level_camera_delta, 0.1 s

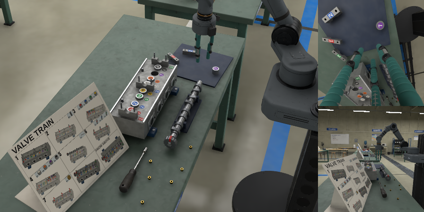R 196 1193 1706, -1 100 0, 100 1 -1, 47. Base. Camera 1320, 0 66 75, 100 -1 0

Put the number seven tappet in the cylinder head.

R542524517500505499500
